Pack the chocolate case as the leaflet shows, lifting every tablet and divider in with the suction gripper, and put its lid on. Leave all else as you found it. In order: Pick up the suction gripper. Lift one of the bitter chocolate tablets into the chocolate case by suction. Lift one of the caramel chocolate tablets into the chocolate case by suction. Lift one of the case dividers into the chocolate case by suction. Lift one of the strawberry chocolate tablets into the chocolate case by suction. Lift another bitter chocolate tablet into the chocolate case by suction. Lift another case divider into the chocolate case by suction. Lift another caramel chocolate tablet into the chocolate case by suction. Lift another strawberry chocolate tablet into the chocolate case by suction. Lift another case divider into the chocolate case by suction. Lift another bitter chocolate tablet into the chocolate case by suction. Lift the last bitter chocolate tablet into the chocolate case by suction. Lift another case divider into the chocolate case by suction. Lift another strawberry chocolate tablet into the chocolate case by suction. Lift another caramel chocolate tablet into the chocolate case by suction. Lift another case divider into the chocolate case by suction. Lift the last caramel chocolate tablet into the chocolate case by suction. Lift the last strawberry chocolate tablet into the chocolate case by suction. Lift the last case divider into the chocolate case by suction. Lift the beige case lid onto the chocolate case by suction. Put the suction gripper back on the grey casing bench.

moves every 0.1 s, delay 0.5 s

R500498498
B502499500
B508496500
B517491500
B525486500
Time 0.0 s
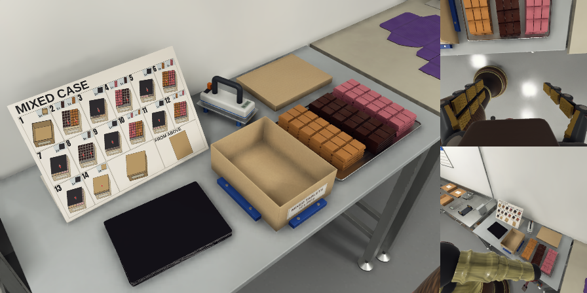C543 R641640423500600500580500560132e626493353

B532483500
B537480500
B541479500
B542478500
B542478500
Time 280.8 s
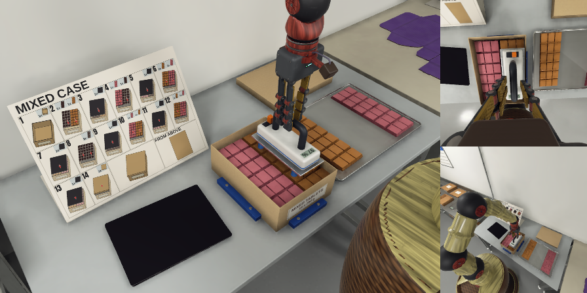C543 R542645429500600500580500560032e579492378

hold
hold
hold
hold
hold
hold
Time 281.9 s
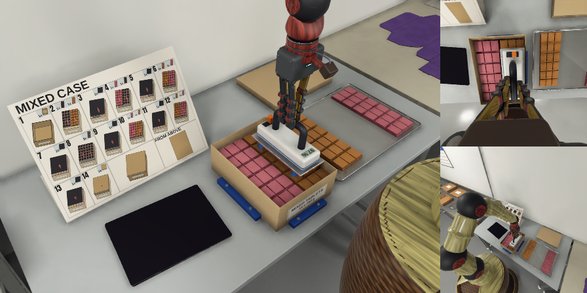C543 R543645429500600500580500560017e579492378

R463472469500490500500
R457483464500481500500
R454494463500473501500
R454497464500469501500
R456498464499467501500
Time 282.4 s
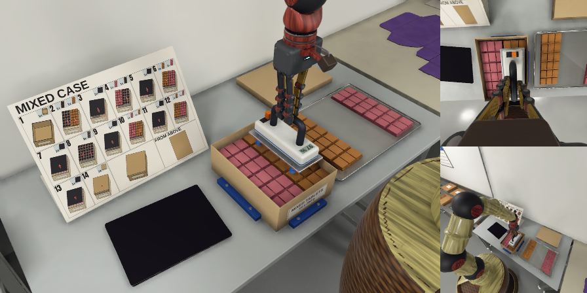C543 R538637425500600500579500561017e581488372

R456498464499466501500
R456499464499466501500
R455501465499465501500
R453504467499465501500
R452508469499466501500
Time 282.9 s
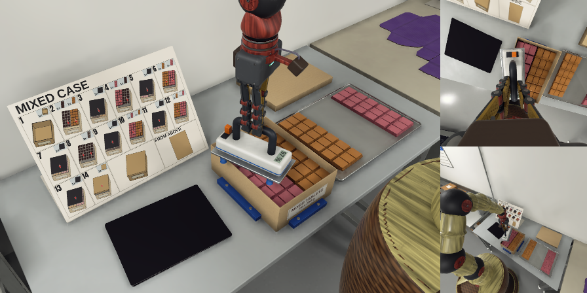C543 R515633407501600501545499589017e573487364

R453514473500467501500
R454522480500469501500
R459530489499475501500
R464536497499483501500
R475534502500491502500
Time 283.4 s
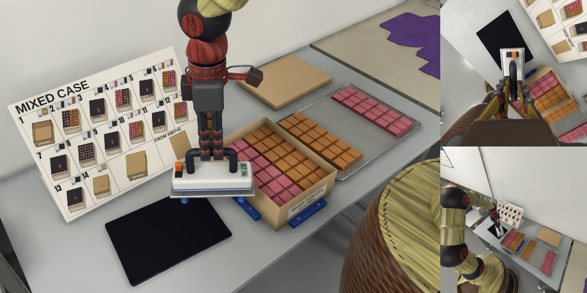C543 R494635391501600500493500600017e563490361

R485526502
R494513501
R500504500
hold
hold
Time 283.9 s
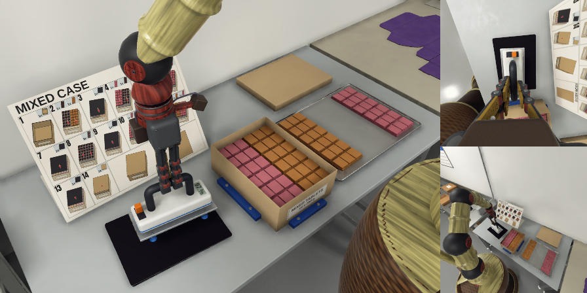C543 R472652384501600500452501588017e540505362

hold
hold
hold
R501497501
R500497501
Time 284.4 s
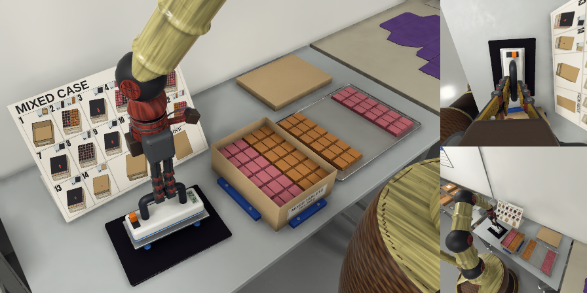C543 R470656384500600500451500587017e537508363

hold
hold
R502497500
hold
R502498500
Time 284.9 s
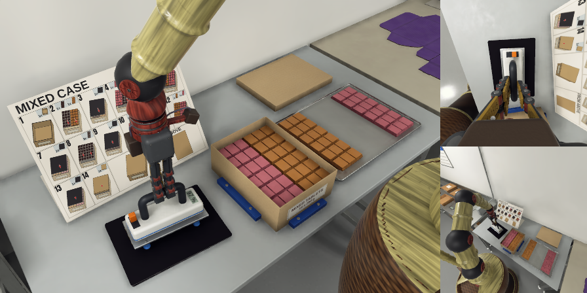C543 R470656384500600500451500587017e537508363

R502502499500499500500
R502507499500498500500
R502508499
R501505499
hold
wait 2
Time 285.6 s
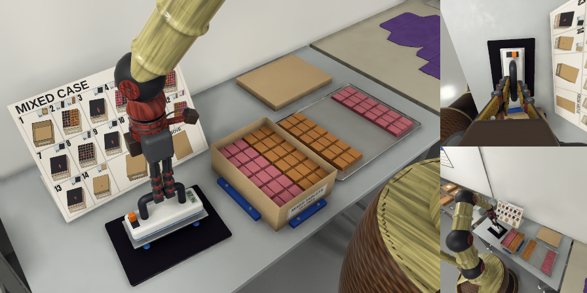C543 R470657385500600500451500587017e537509363

R502499500499500500515
R502500500
hold
hold
hold
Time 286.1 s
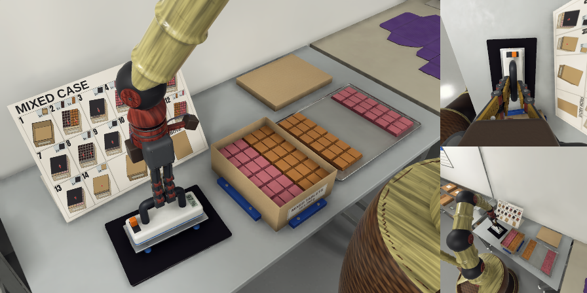C543 R469660384500600501450499586017e535511363

hold
hold
R493499494499500502500
R480501486497500505500
R469504479496500507500
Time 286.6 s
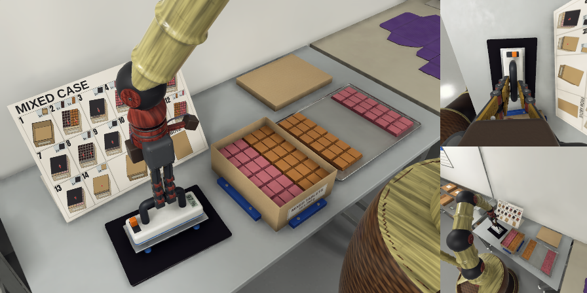C543 R470660384500600500450500586023e535511364

R466507476496500508500
R474508477496499507500
R486508480497499505500
R495507486
R500508493
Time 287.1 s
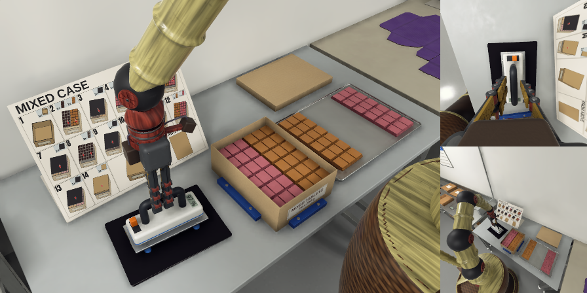C543 R464661381496600497450500586032e532513363

R502506496
R504502496
R506501493
R506501492
R505498493
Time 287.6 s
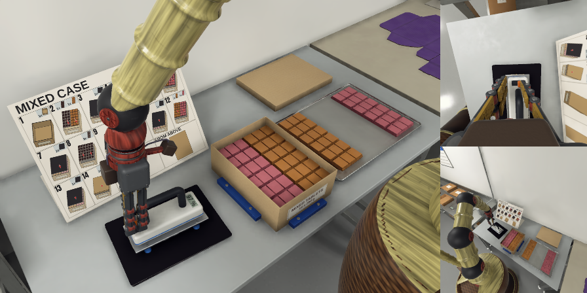C543 R455666372489599493449500586032e529517360

R503494497
R500490506
R496489516
R502490522501500499500
R514491523502501496500
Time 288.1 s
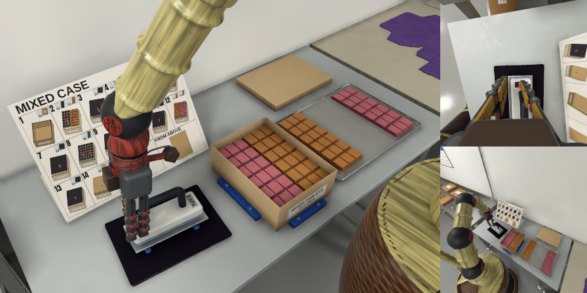C543 R456667369488599493449500586032e529517359

R525490521503500494500
R532489519504500493500
R530491516504500494500
R524493512504500495500
R514496507
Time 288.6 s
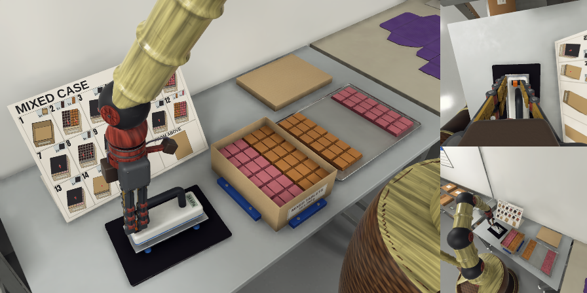C543 R456664375489599494449500586032e531515362

R507498503501500498500
hold
hold
hold
hold
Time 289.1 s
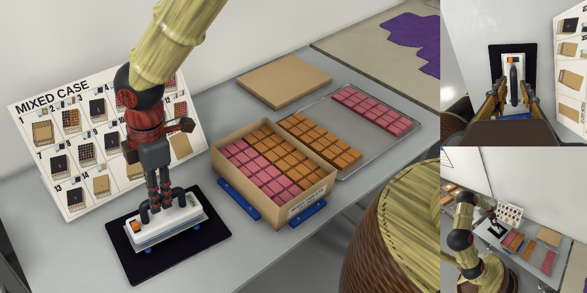C543 R468660383498600499449500586032e535511363

hold
R502498499
hold
hold
R502498500500500500477
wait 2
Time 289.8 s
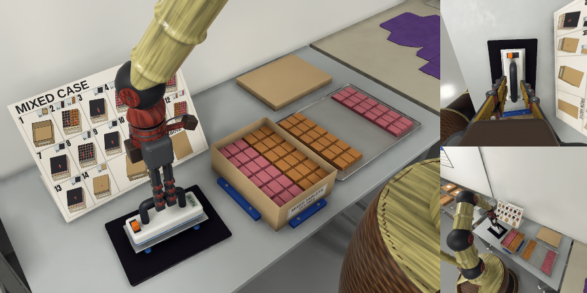C543 R469660384500600500449500586032e535511364

hold
hold
hold
hold
hold
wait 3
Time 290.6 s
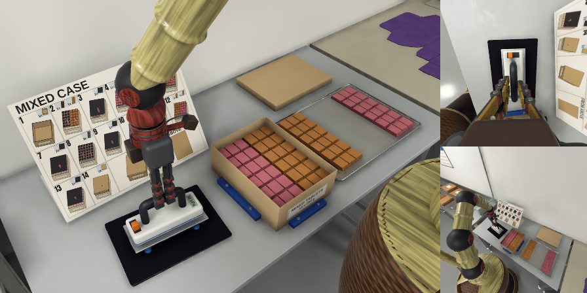C543 R469660384500600500449500586018e535511364

R502492499
R502481499
R505464499500501500500
R512448498501503501500
R523442498501510500500
R532444498500519500500
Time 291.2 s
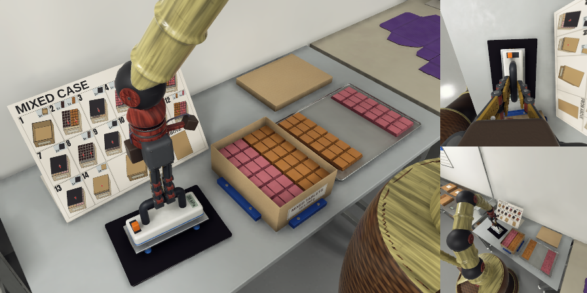C543 R469660384500600500449500586017e535511363

R538457505499527500500
R542470514500532500500
R544480523500534499500
R544486529500535499500
R545489531500535500500
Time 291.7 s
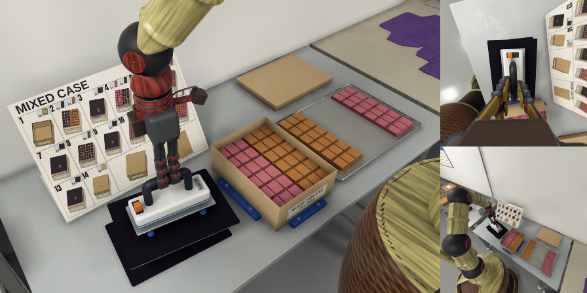C543 R477638383500600500461500592017e551496359

R545490530502535500500
R544491530503534500500
R543492530504534500500
R542493532504534500500
R542493533504532500500
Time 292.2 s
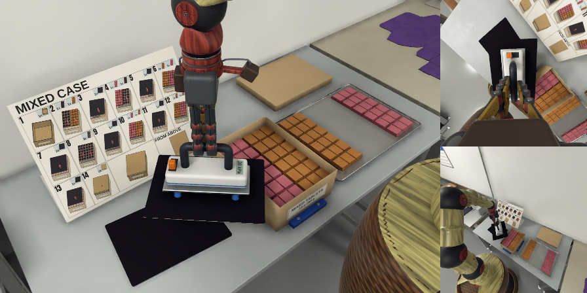C543 R498629394499600500519500598017e568488360

R542496533504525499500
R541501532504516499500
R533506524504508499500
R522509513504503499500
R510508504
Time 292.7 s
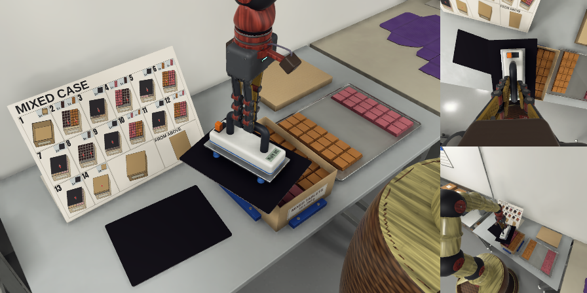C543 R519626410500600506570496572017e580484361

R503503501
hold
hold
hold
hold
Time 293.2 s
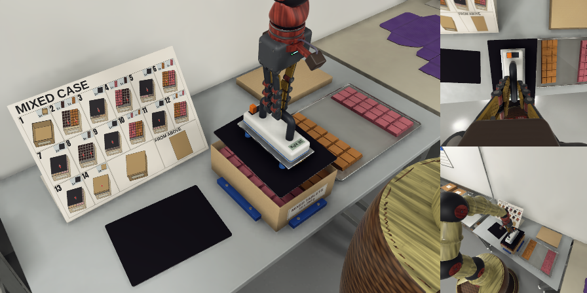C543 R533630420502599511580492560017e583484362

hold
R501502499
R501507499
R501509498
R501506498
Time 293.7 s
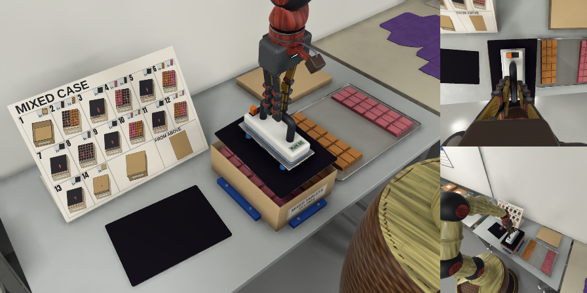C543 R533631420502599511580491560017e583485363

R501503495
R501503493
R501506497497499501500
R502510504494499501500
R504514508492500501500
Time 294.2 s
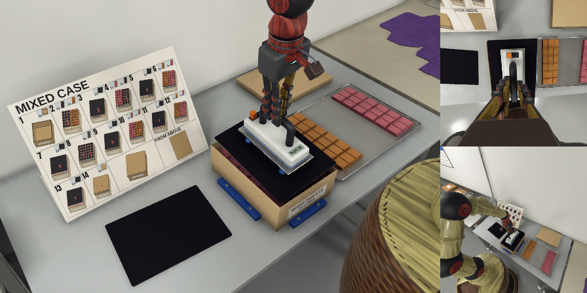C543 R532635420502599511580491560017e581486365

R504516509492500501500
R503512507494500501500
R503507505
R503501502
hold
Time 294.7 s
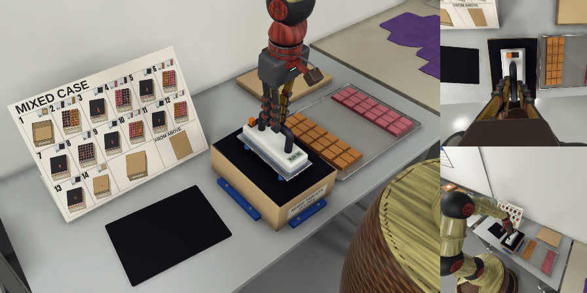C543 R532639419501600507579495561017e579488367

hold
hold
R501497500500500500500
hold
hold
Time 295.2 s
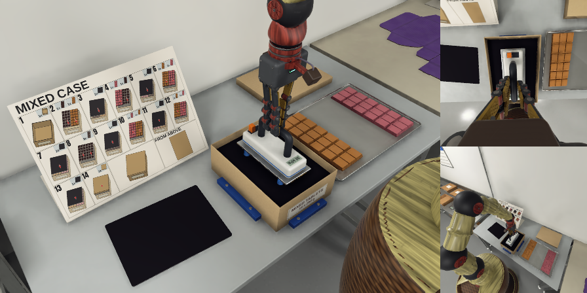C543 R533644422499600499579501561017e576491375

hold
R502499500500500500515
hold
hold
hold
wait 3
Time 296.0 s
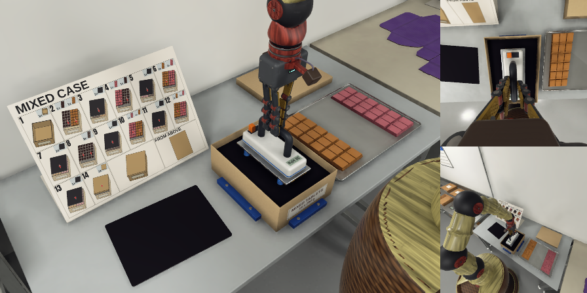C543 R533644422500600499579501561017e576491375

hold
R498501504
R490506515
R481512526501500500500
R476516533
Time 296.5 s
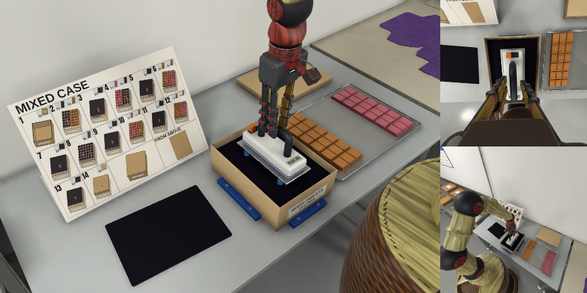C543 R533644422500600499579501561032e576491375

R477516532
R484512526
R493507518
R501503510
R506500506
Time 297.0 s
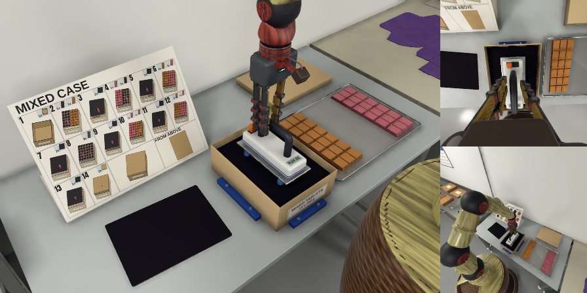C543 R527648429500600500579500561032e571495380

R508499505
R506498503
R501498499
R498496493
R500493485
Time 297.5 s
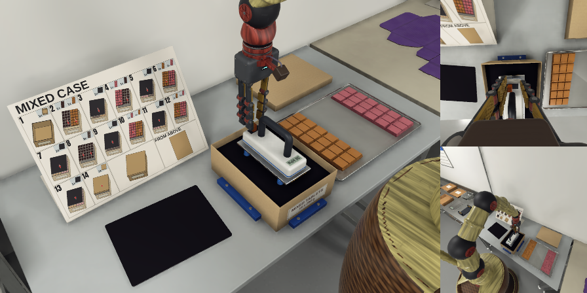C543 R522653440500600500579500561032e565502390

R508488477
R519483468
R526480464
R527481466
R521486474
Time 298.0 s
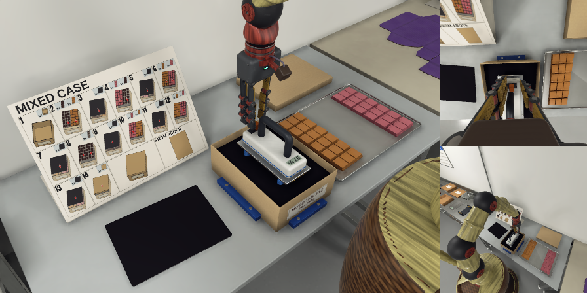C543 R522652438500600500579500561032e566501388

R511493487
R503498497
hold
hold
R502498499500500500477
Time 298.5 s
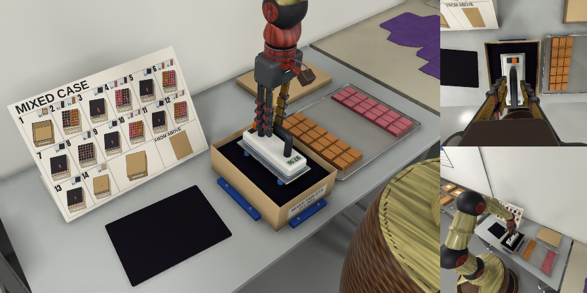C543 R533644423499600501579500561032e575492375

hold
hold
hold
hold
hold
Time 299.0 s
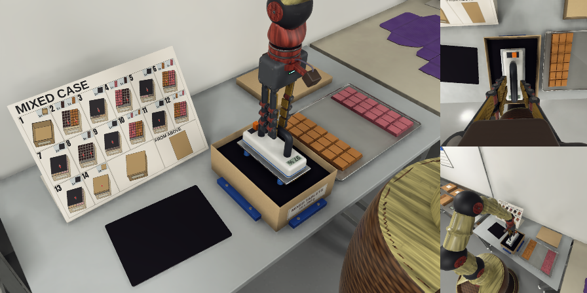C543 R533644422500600500579500561032e576491375

hold
hold
hold
hold
R502498500
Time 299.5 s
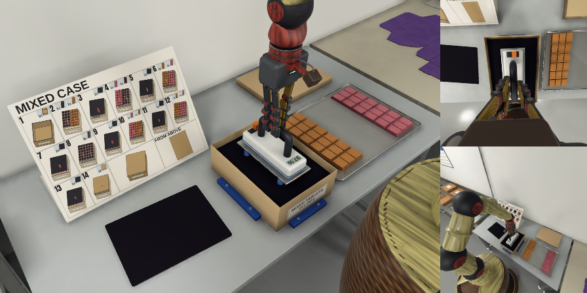C543 R533644422500600500579500561018e576491375

R504491502
R508481506
R518473518500500500500
R529469529
R538473539500499500500
R541479543
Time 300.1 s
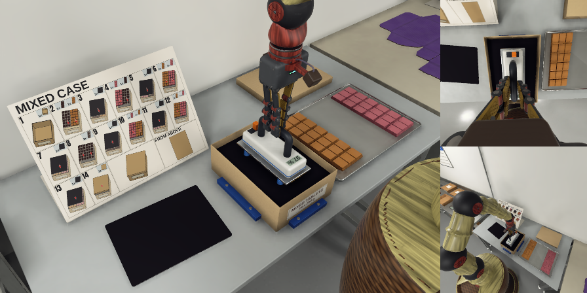C543 R533644422500600500579500561017e576491375

R542487544
R541493543
R537510538501499500500
R530527530
R519543517
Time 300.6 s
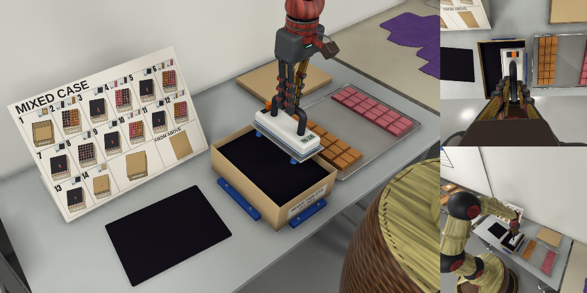C543 R545633434500600499579501562017e585487375

R508547507
R501540500
R499528497
R500514498
R501505498
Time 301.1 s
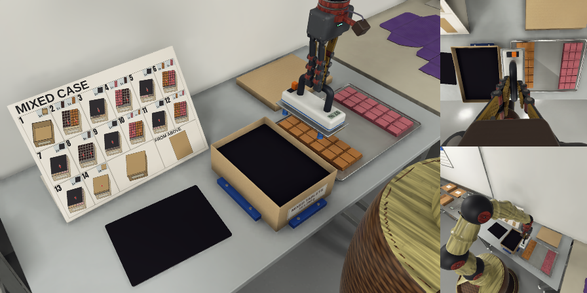C543 R563638453499600500578501562017e588493389

hold
hold
hold
hold
R499497499
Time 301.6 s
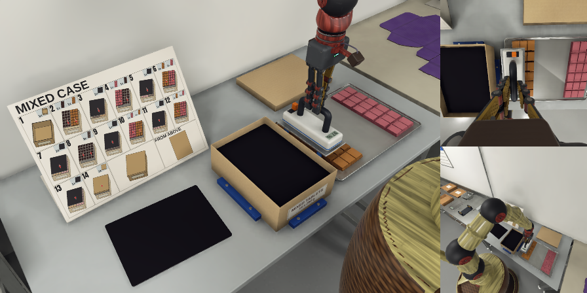C543 R563654454500600500578500562017e585500396

R498498499
hold
hold
hold
R509497504
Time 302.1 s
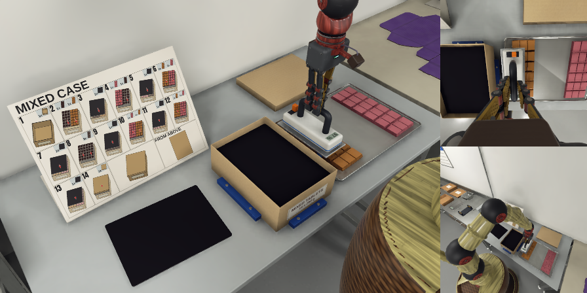C543 R563655454500600500578500562017e585500397

R516497509
R522499513
R521502513
R515506508
R506507503
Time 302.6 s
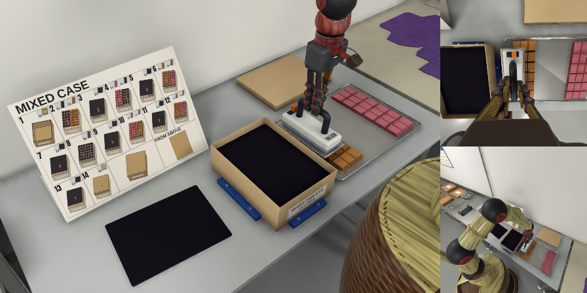C543 R563655454500600500578500562017e585500397

R501504499
hold
hold
R500497499
hold
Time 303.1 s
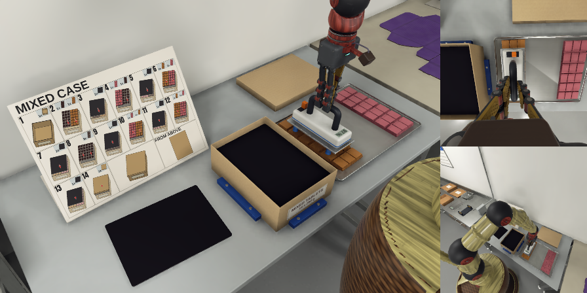C543 R572658460499600500578501562017e589502401

hold
hold
R500498499500500500515
hold
hold
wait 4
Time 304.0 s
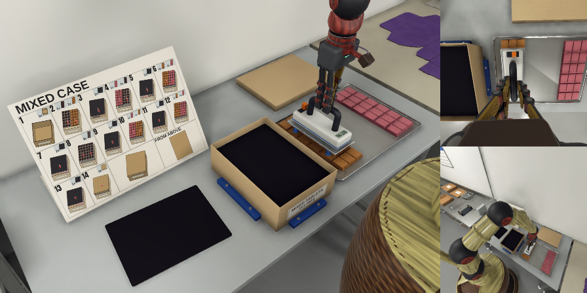C543 R572658460499600500578500562017e589503402

hold
R500499499
R492501508502500501500
R481503520505500503500
R473505528507500505500
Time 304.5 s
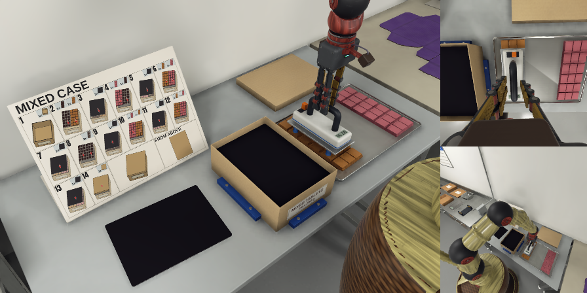C543 R572658460500600500578500562032e589503402

R472507529508500506500
R475508521506500505500
R480508510504500503500
R488508502
R495509498
R497505497
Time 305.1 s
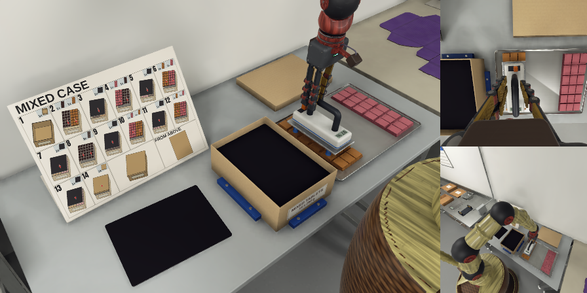C543 R562661470494600508578500562032e585507406

R496501496
R494501494
R493501494
R496497496
R500493499
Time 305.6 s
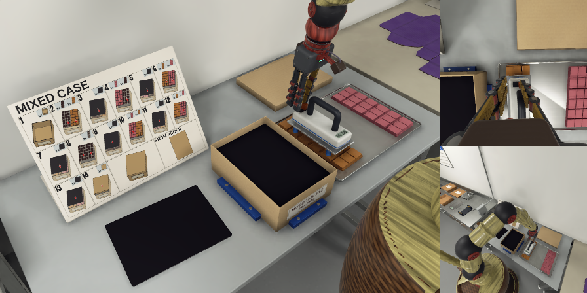C543 R556665473492599511578499562032e582510408

R508490503
R517490506
R524490499498500499500
R526490488496500497500
R525490477494500496500
